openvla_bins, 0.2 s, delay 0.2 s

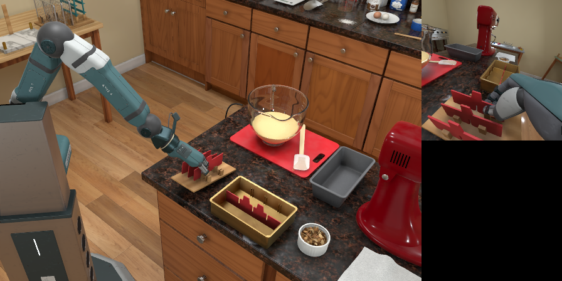R -27 88 1423, 33 47 82, 73 41 -54, 0, tips 15 40 124, 22 53 125, 4 56 125. Base. Camera 1915, 1 -80 -60

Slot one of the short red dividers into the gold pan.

142 119 122 128 127 125 0 128 126 129 128 129 128 128 129 128 128 128 128
